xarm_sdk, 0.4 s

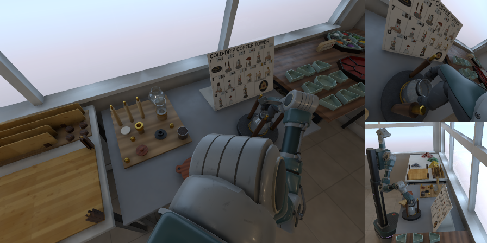R -23 -652 118, 0 0 -100, 33 -94 0, 41, tips 16 18 124, 24 75 125, 6 75 125, -10 43 56, -22 42 51. Base. Head -61 53. Camera 84 -70 684, 29 -53 -80, -88 -48 0
arm.set_servo_cartesian([-23.3, -651.7, 118.4, 180.0, 0.3, 19.3])
arm.set_gripper_position(367)
arm.move_thumb(15.6, 18.3, 124.3)
arm.move_index(24.0, 74.5, 124.9)
arm.move_middle(6.2, 75.1, 125.0)
arm.move_ring(-10.1, 42.8, 55.8)
arm.move_little(-21.9, 41.7, 50.8)
base.move(0.0, 0.0, 0.0)
head.move(-61.3, 52.8)

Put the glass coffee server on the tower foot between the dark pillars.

arm.set_servo_cartesian([-23.6, -651.0, 117.9, 180.0, 0.3, 19.3])
arm.set_gripper_position(418)
arm.move_thumb(15.6, 15.0, 124.5)
arm.move_index(23.8, 77.8, 125.0)
arm.move_middle(6.1, 78.4, 125.1)
arm.move_ring(-10.5, 42.4, 55.6)
arm.move_little(-21.4, 41.7, 50.7)
head.move(-61.2, 52.8)
